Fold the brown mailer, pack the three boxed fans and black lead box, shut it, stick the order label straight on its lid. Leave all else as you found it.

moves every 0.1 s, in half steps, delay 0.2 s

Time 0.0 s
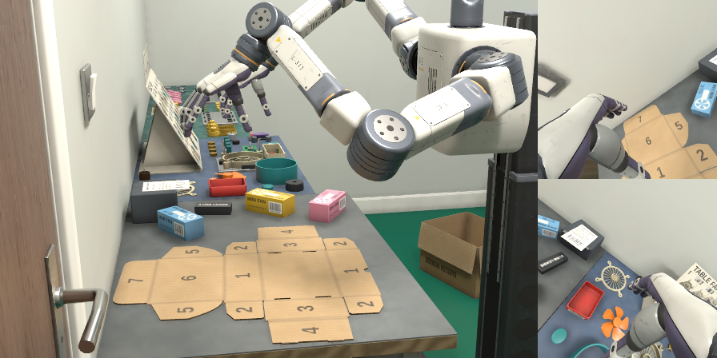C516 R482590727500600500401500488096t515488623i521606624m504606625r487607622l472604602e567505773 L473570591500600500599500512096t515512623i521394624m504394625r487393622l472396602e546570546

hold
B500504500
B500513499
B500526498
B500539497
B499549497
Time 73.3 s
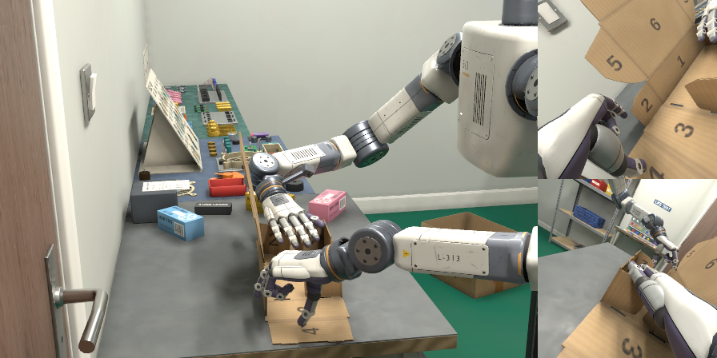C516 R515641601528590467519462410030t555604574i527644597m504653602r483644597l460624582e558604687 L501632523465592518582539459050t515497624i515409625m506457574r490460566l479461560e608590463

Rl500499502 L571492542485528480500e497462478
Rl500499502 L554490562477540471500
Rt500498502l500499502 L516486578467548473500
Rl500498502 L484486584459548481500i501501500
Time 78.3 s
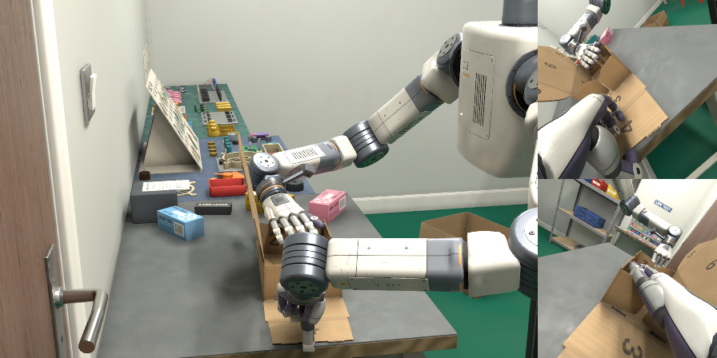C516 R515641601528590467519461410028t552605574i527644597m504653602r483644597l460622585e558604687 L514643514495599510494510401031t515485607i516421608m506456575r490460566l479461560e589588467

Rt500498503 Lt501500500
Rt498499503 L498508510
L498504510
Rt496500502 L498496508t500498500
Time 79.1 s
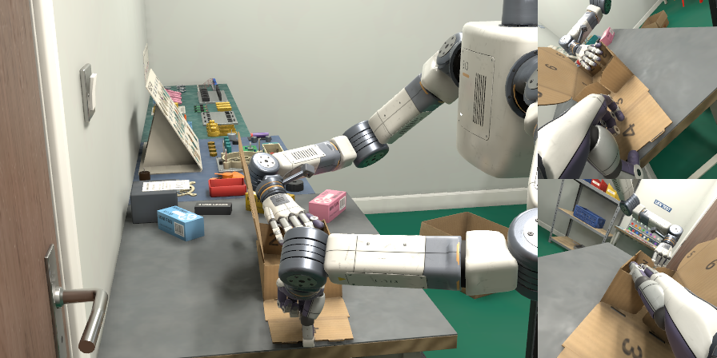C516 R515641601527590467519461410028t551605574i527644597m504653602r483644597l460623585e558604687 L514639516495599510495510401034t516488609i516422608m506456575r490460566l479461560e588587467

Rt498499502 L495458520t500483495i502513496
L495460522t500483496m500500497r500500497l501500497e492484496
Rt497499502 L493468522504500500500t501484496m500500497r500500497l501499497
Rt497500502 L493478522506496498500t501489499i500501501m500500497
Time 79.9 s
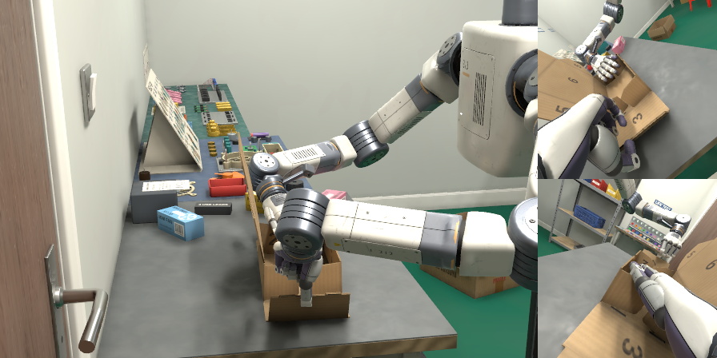C516 R515641601527590467519461410028t551606574i527644597m504653602r483644597l460623585e558604687 L513627521495599514498514401012t517472606i518435606m506456568r490460560l479460554e587584466

Rt498499503 L494496512t500498499i500501499m500500497l500499498
Rl501500501 L494496512t500499500i500499500m500500497r500499498l500499498
L496498510t500498499i500500501m500499498
Rt498499503 L496500506498500500500t499500500i500499500m500499498r500499499l500499499
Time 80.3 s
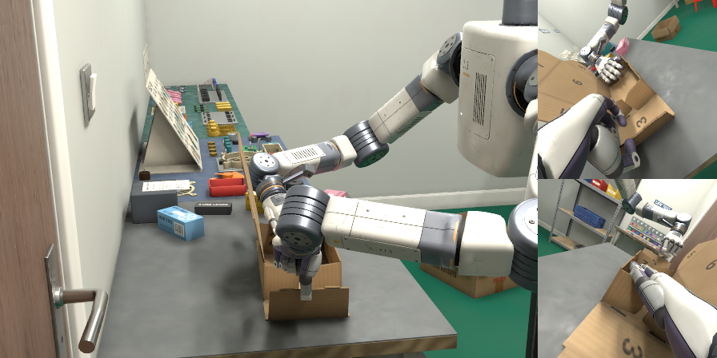C516 R515641601527590467519461410028t552605574i527644597m504653602r483644597l460623585e558604687 L512625523494599515499515401011t518471606i518435605m506456563r490459556l478459551e587584466

Rl500498503 L496502504t499499500i500501500m500499499r500499499
Rt499499502l500497503 L496502504t499498500i500502499r500498499
Rt499498502l500497503 Lt500493498i501510497
Rl500499501 Lt502485494i502513496
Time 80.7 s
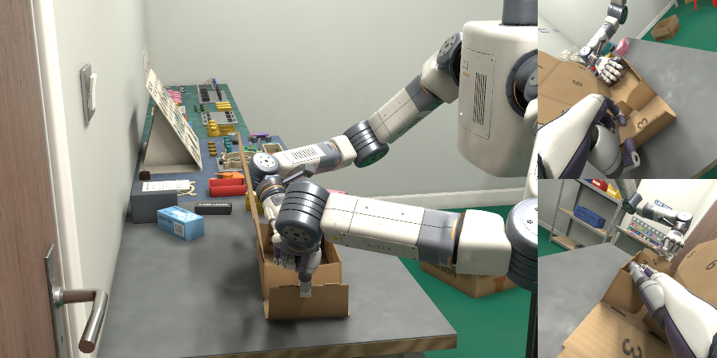C516 R515641601527590467519462410029t552605574i527644597m504653602r483644597l461621588e558604687 L512625524494599514499514401010t517471606i518436605m506455562r490457555l478458550e586584466

Rl499501498 Lt502486494i502511497
Rt500499503 Lt502489496i501507499
Rt502499503l499502497 Lt501491497i501506499
Rt501499503l499502497 Lt501490496i501507498
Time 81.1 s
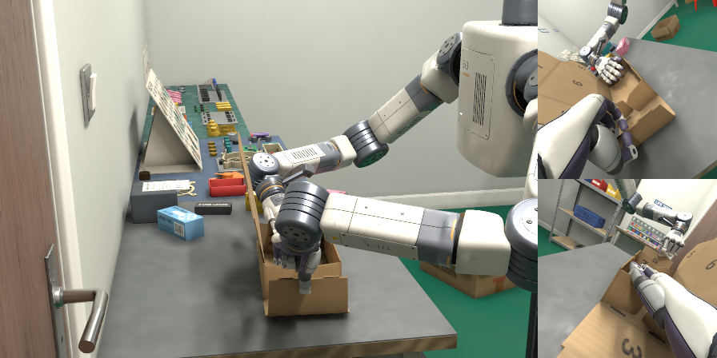C516 R515641601527590467519462410029t551605574i527644597m504653602r483644597l460621587e558604687 L512625524494599514499514401000t518462603i520445603m506455562r490457555l478458550e586584466

Rt497499502l499502498 Lt501489494i501509496
Rt497499503 Lt502488493i502510495
Rl500501499 L498504502498500498500t501487493i501512494
Rt497499503l500500501 L498502502i499512493
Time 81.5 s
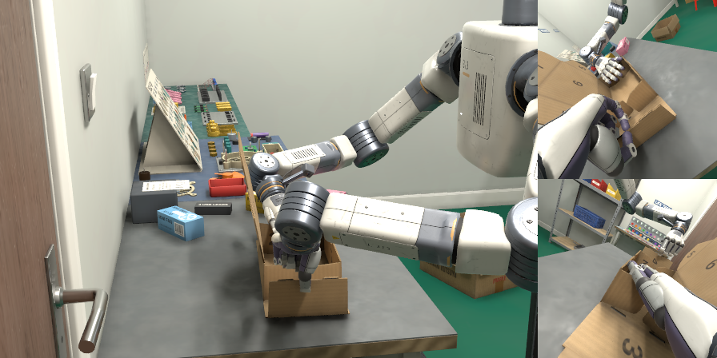C516 R515641601528590467519461410029t552605574i527644597m504653602r483644597l459624583e558604687 L512625524494599514499514401000t519461605i523445606m506455562r490457555l478458550e586584466

Rt498499503l501499501
L496502500500500500500
L496490516494500500500
Rl500499501 L497464548480500499500
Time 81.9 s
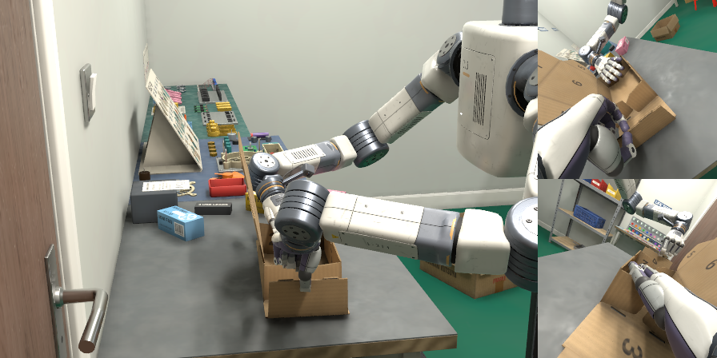C516 R515641601528590467519461410029t553605574i527644597m504653602r483644597l460623584e558604687 L512625524495599513499513401000t518461605i519446606m506455562r490457555l478458550e586584466

L496448578470500499500
Rt498499502 L497450598468500499500
Rl500499501 L499466606470500499500i503512491
L499480608470500499500
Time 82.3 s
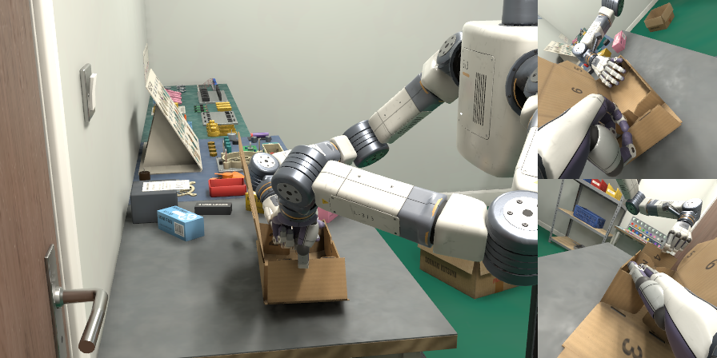C516 R515641601528590467519461410029t553605574i527644597m504653602r483644597l460623585e558604687 L512616536495600497499497400000t517461605i519446607m506455562r490457555l478458550e577582470

Rl500499502 L498492584476500499500
Rl500500501 L499498546
Rt498499503 L502502488504500500500t501493496i501507495
Rl499500500 L504504428524500499500t500500501i500501500
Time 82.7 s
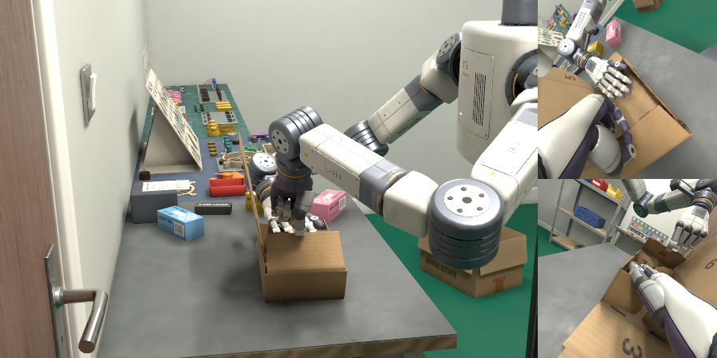C516 R515641601527590467519461410029t552605574i527644597m504653602r483644597l460623586e558604687 L511613552495598481500481402000t517461605i519445607m506455562r490457555l478458550e564581480

Rl500499501 L505506406532502499500t500502500i500498500
Rt499499502l500498501 L502512424526500499500t500504500i499496500
Rl500499501 L499514448518500500500t500502499i499498500
Rl500501499 L497512460516500498500t500503500i499497500
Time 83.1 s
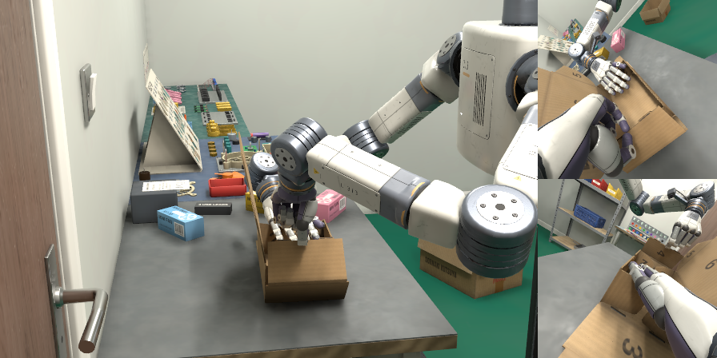C516 R515641601527590467519462410029t552605574i527644597m504653602r483644597l460621587e558604687 L513614537495600499500499400000t517464606i519443607m506455562r490457555l478458550e576582470

L497498460514500498500t500508500i499493500m500501504r500501502l500501501e527490479
Rl500501499 L497480460510500498500t501509501i499492501m500501506r500502506l501502505
Rl500501499 L499470450508500500500t500508502i499493500m500500507r500502504l501501504
Rl500501499 L504472436510498498500t500503500m500500506r500501507l501501506
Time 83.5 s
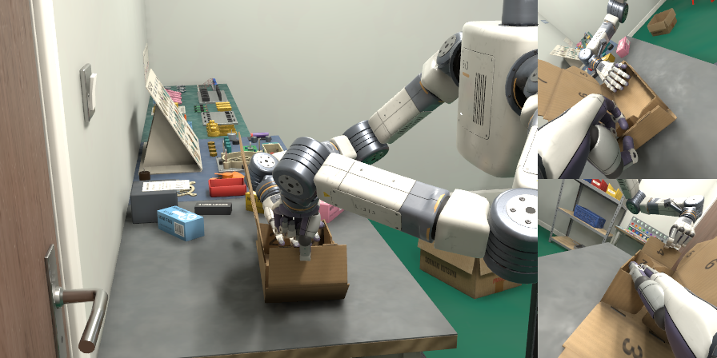C516 R515641601527590467519462410029t551605574i527644597m504653602r483644597l460623585e558604687 L513613530495600507500507400010t517471606i518437607m506456566r490458557l478459552e582580466

Rl500500499 L510482416512496496500i500498500m500500506r500501505
Rl500499501 L515488396512494494500t500499499r500501505l500501504
Rl500499500 L517492384514494494500t500499500r500500502
L517494380514494494500m500500501r500500501
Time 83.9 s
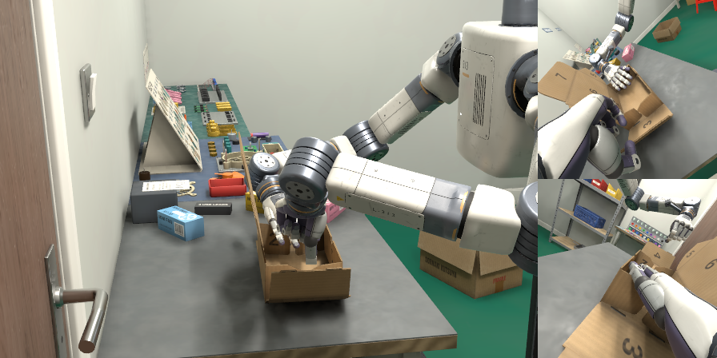C516 R515641601527590467519462410029t551605574i527644597m504653602r483644597l460623584e558604687 L515608514497599515502515401014t517474606i517433607m506456573r490460565l479460558e590576461

L515496404510494494500
L505500452
Rl499501499 L498502490500500498500
hold
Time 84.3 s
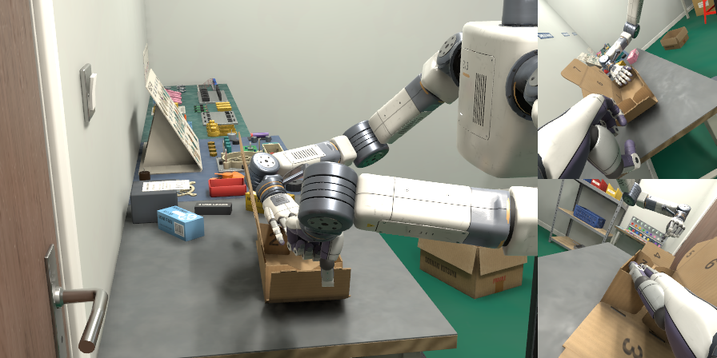C516 R515641601528590467519462410029t551605574i527644597m504653602r483644597l460623584e558604687 L519607496499597522507522403013t517473606i518433608m506456574r490460566l478461559e597573457

L496502502
hold
Rl500499501 Lt500501502i499498503m500500502
Lt501507510i499490512m499499514
Rl500499502 Lt502519517i500475517m498486535
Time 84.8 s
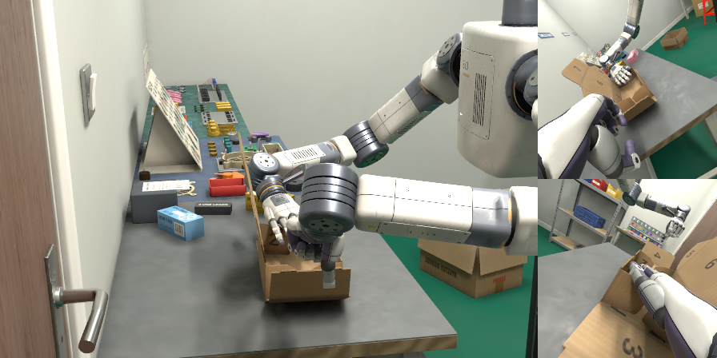C516 R515641601528590467519462410029t551605574i527644597m504653602r483644597l460624583e558604687 L519607496499598522506522403014t517473607i517432608m506456574r490460566l478461559e596573457

Rl500500501 Lt501532515i505468512m499455546
Rl501499502 Lt499530507i507475504m501446535
Lt498519500m502453515
Lt497509498i503496499m502476502
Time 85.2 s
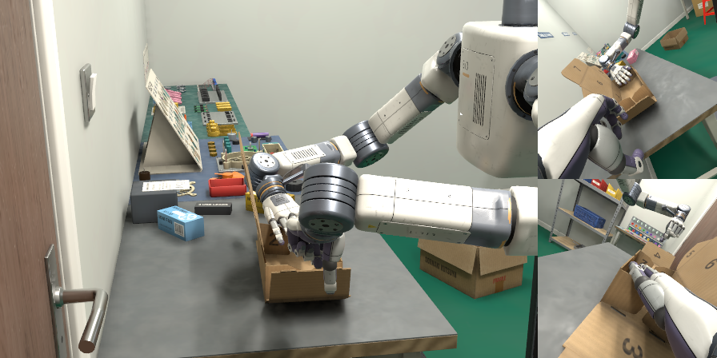C516 R515641601527590467519462410029t551605574i527644597m504653602r483644597l460624584e558604687 L519607496499598522506522403067t519498625i519402625m504430619r490460566l478461559e596573457

Li501498500m500489500
hold
hold
L498546516502500500500t500498501i500502501m500502500e506508502
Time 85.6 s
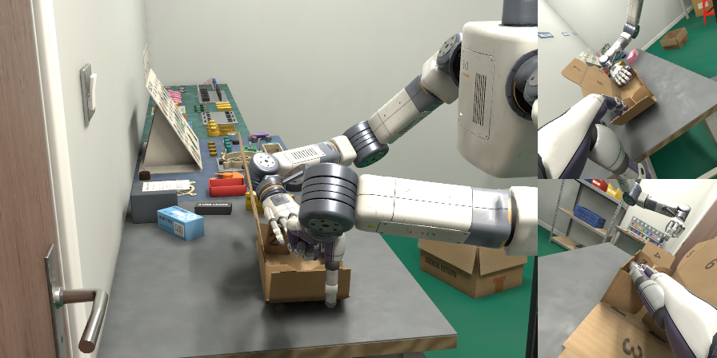C516 R515641601527590467519462410029t551605574i527644597m504653602r483644597l461623585e558604687 L519607496499598522506522403096t516512623i523394624m506394626r490460566l478461559e596573457

Rl499499500 L499584536504498500500t500495501i500505501m500505499
L500584560512498498500
L496550576518498500500t500495501i500504501m500505500
L491522592528500503500t500492502i500504501l501500500
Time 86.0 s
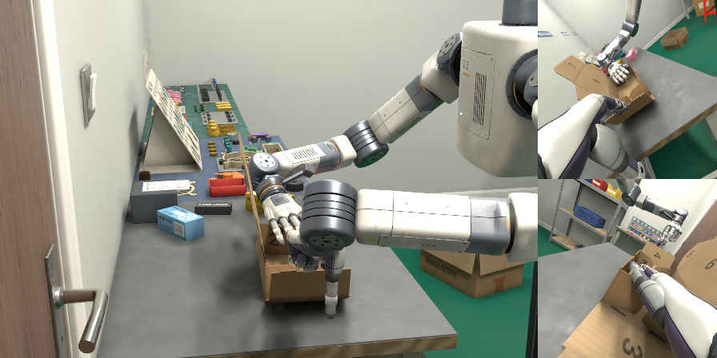C516 R515641601527590467519462410029t551605574i527644597m504653602r483644597l460622586e558604687 L519617501499597524507524403096t515510624i523398625m506397625r490460566l478461559e597577459

Rl500501500 L491508598536500503500t500485503i500508502m500506501r500500497l501500498
L492512586540500503500t500475503i500512502m500511501
Rl500500501 L490516572542500503500t500474501i499512501m500512500r500500497l501500497
L492520560540500501500t501476498i499512500m500512499r500500497e495550532
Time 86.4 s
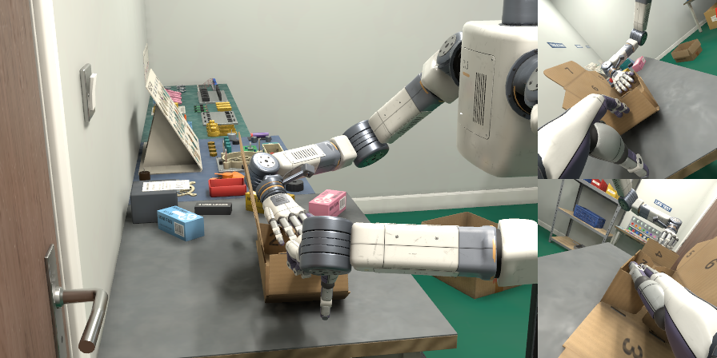C516 R515641601528590467519462410029t551605574i527644597m504653602r483644597l460623585e558604687 L518621520497590544507544410078t516497627i523405627m506403626r490460564l479461558e596587464

Rl501500500 L493520552534500501500t501485496i500508499m500509499r500500497l501500498e495542530
L495518544524500501500t501484493i500512497m500513497r500500497l500500498
L495512536514500500500t499517499i501501498m501502500r500500505l499500503
Rt499499502l500500499 L495508530508500500500t498526501i501492498m501493501r499499505l499499504
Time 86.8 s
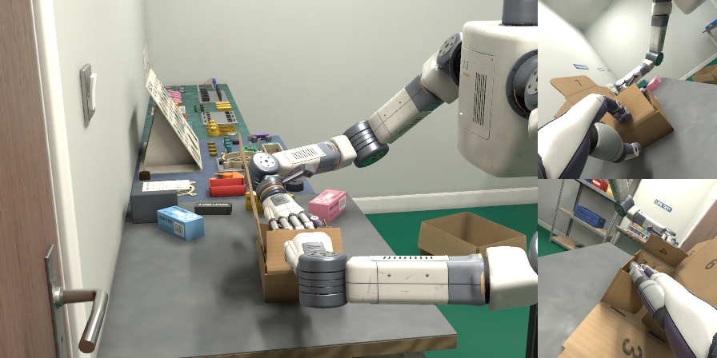C516 R515641601527590467519462410029t552605574i527644597m504653602r483644597l460623585e558604687 L517624533496575566506566425036t516469625i523419627m506418625r491460561l479461555e595596470

Rl499499500 L493506526t499518502i502496500m500498502
Rl499499501 L493502526498500500500t500510500i501493500m500496501r500500502l500500502
Rl500498502 L495500526492500500500t500500499i500501501m500500501
L495500528486500500500i499501500
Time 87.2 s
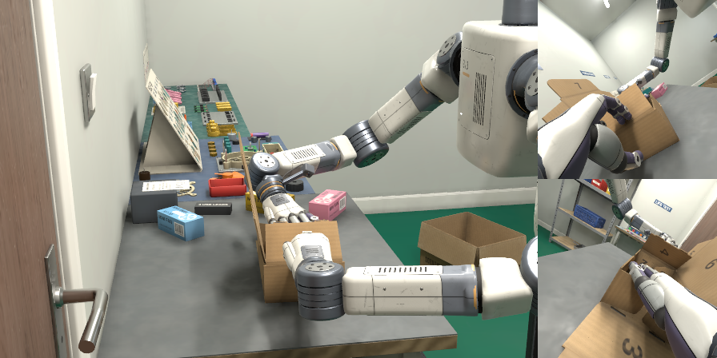C516 R515641601527590467519462410029t551605574i527644597m504653602r483644597l460623584e558604687 L517624539496571570505570429054t515488625i524417625m507420625r490459565l478460559e594599472

Rl500499501 L495502534482500497500t500496500i500505500m500499502
R502524504 L493502544470500497500i500505500
R502520504 L493504548458500497500t500493500i500502500m500503500r500500499
R502512504 L495506534452500497500t500493500i499501500m500504500r500500498l501500498
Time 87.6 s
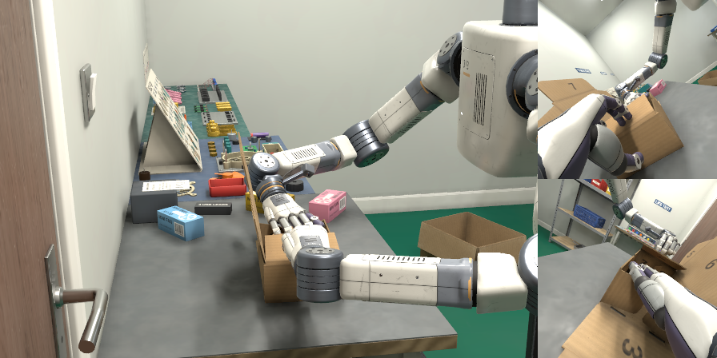C516 R515641601527590467519462410029t551605574i527644597m504653602r483644597l460622586e558604687 L516623544496577563506563423052t515487624i524419625m506421625r490460566l478461559e592597472

R502504502l500501500 L496510518452500495500r500500497e462460489
R502500500t500500501 L498512506456500495500e464464493
R500500500 L498514502462500497500r500499498l500500499e468472497
Rl500498502 L500514502464500497500l500500499
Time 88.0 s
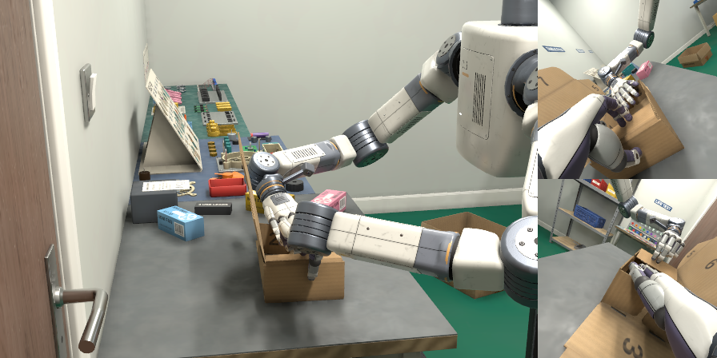C516 R516640602529590468518462409029t552604575i527644597m504653602r483644597l460623585e558604687 L516625549499595532507532405042t515480624i523421625m507424625r490460564l479461558e585589470

Rt499500500l501497503 L500516502462500497500
L500520506452500497500
Rt498500500l500501499 L498526508444500496500
Rt497501500l499502497 L496524508448500497500
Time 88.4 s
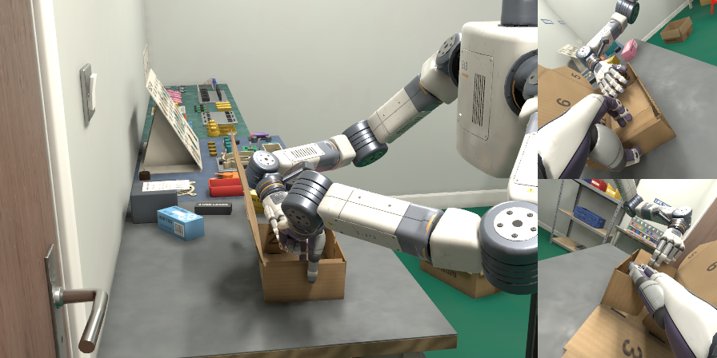C516 R516640602529590468518462409029t552605575i527644597m504653602r483644597l461620588e558604687 L516629548501600504507504400042t515479624i523421625m507424625r490459562l479461557e577585471

Rt497502499 L498520502460500499500
Rl500502497 L500516496478500499500
Rt498501500 L500512494
Rt500499500l500501499 L500508492
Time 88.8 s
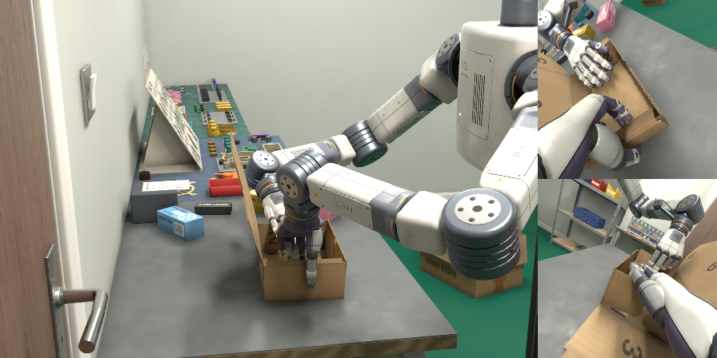C516 R516640602529590468518462409028t550606574i527644597m504653602r483644597l460622585e558604687 L516633548502597476507476403042t515479624i523421625m507424625r490459562l479461557e569584477

Rt502499501 L500504494502500500500t500495499i500505500m500505500
Rt501499501
Rt502499501 L500502496m500506499
L500500494502500500500t500497500i500503500m500506499
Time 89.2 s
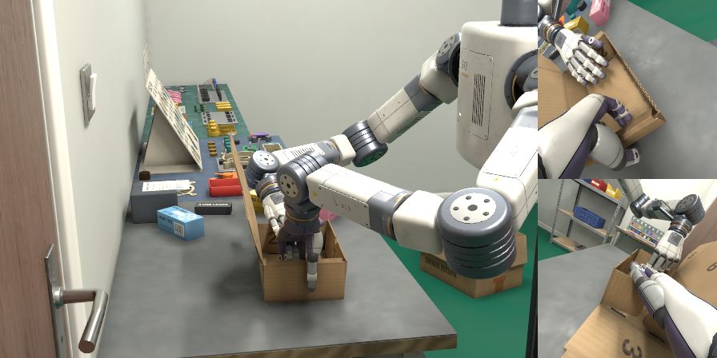C516 R516640602529590468518462409028t552605574i527644597m504653602r483644597l460623584e558604687 L516633548502597476507476403036t515476624i523425625m507426625r490459562l479461557e569584476

Rt500499500 Lt500497500i500503500
Rl500500501 Lm500505499
Rt499500500 L498500496504500500500t500497499i500503499m500506499
L498498492518500500500
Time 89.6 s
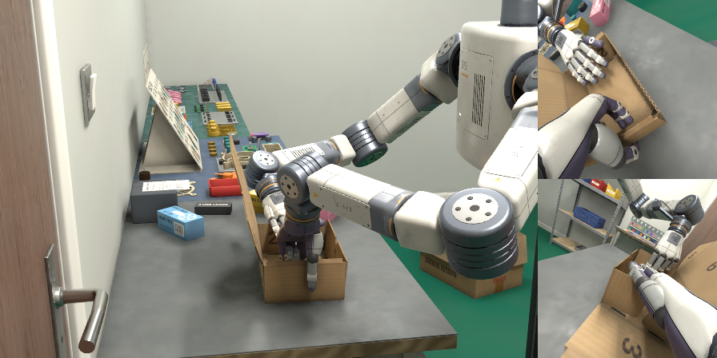C516 R516640602529590468518462409029t551605574i527644597m504653602r483644597l460623584e558604687 L516633547502597476507476403030t516473624i523428625m507429625r490459562l479461557e569584476

L500496490534500501500t500498500i500502500
Rt499501500 L500494488542498503500t500498500i500501500
Rt498501500 L500496488538498503500t500494499i500502500m499504499
L498500494510498500500t501490498i500503500
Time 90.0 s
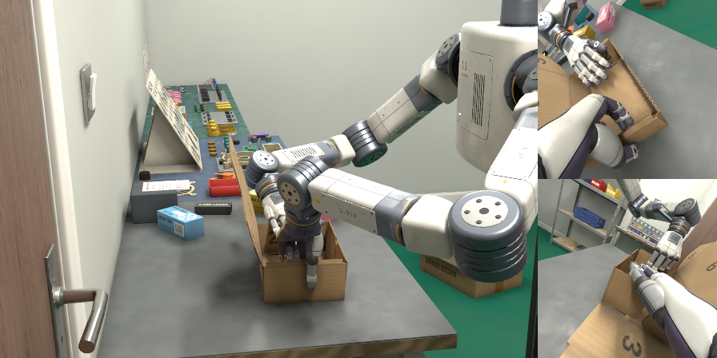C516 R516640602529590468518462409029t551605574i527644597m504653602r483644597l460623585e558604687 L516632547501600494507494400028t515474624i523430625m507432625r490458563l479461557e576585472

Rt499500500 L498502500482498498500t501487497l500500499
Rt499500500 L496504506466498497500t501486497i500503499m500504499
Rl500500499 L496504508464500499500t501486497i500504499m500505499r500501498l500499499
Rl500500499 L498502508476500499500t501486496m500505499
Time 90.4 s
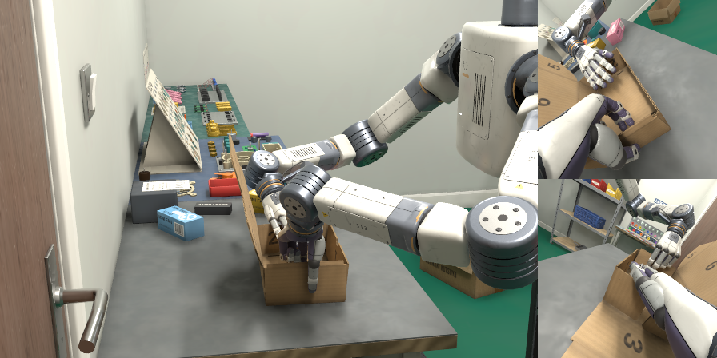C516 R516640601529590468518462409028t550606574i527644597m504653602r483644597l460623585e557604687 L516633546502599488507488401024t515472624i523433625m506434624r490458562l479461556e574585473

Rl500499499 Lt501486496i500503500m500505499l500499499
Rl500501498 Lt501485496i500504500m500506499
Rl500501497 Lt501484495i500504499m500507498r500500499
Rt499500501l499502496 Lt501483495i499505499m500508498
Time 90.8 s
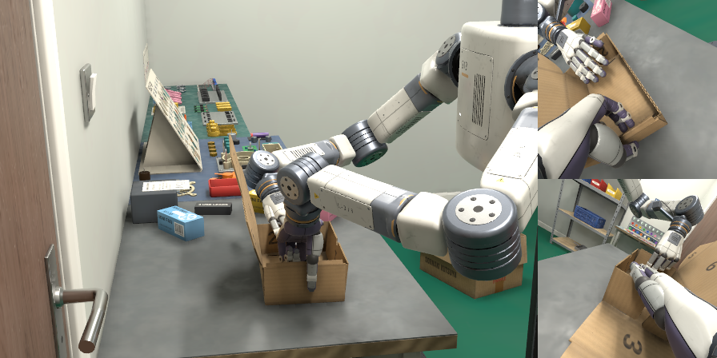C516 R516640601529590468518462409028t550606574i527644597m504653602r483644597l461621588e558604687 L516633546502597477508477403020t516470623i523435624m506435625r490459561l478460555e570584476

Rl499503495 Lt501482494i499506498m499509497r500500499l500500499
Rl499504493 Lt502480494
Rl499504493 Lt502479493i499506499m499510497r500499499
Rl499504492 Lt502478492m500510496r499499498
